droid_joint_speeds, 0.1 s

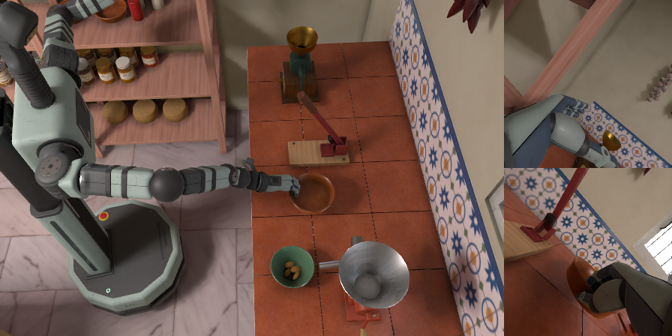R joints 98 24 39 72 15 39 -27, 720 -246 65, 49 -5 -87, 84 -25 48, 0, tips 14 35 104, 17 50 105, 4 45 106, -11 43 102. L joints 144 105 50 100 12 -17 -11, 525 456 371, 59 -80 4, -80 -59 -8, 81, tips 13 10 103, 18 -89 104, 3 -89 105, -11 -90 102. Torso joints 778. Camera 465 -966 1413, 9 52 -85, 98 -22 -3

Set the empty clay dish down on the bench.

[-0.24, -0.09, -0.05, -0.29, -0.08, -0.18, 0.01, 1.00, 0.000, 0.000, 0.000, 0.000, 0.000, 0.000, 0.000, 0.000, 0.000, 0.000, 0.000, 0.000, 0.00, 0.02, 0.03, 0.03, 0.03, 0.01, -0.01, 0.00, 0.000, 0.000, 0.000, 0.000, 0.000, 0.000, 0.000, 0.000, 0.000, 0.000, 0.000, 0.000, 0.001]
